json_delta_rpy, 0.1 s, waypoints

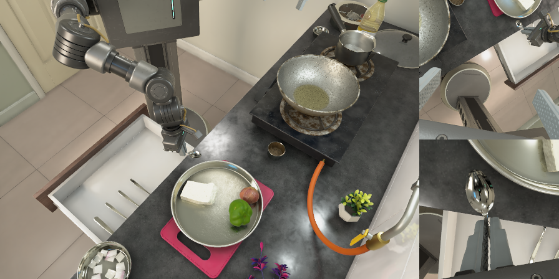R 594 -1 199, 7 13 -99, 86 -51 0, 5. L 454 333 612, 18 -36 -92, -5 -93 35, 110. Camera 1138 -60 1053, -55 15 -82, 26 97 1

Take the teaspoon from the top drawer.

{"right": {"position": {"x": 0.1, "y": 18.9, "z": -25.2}, "rotation": {"roll": 0.2, "pitch": -0.3, "yaw": 2.1}, "grip": 0.00}, "left": {"position": {"x": -0.3, "y": 0.5, "z": 0.0}, "rotation": {"roll": 0.1, "pitch": 0.1, "yaw": 0.0}}}
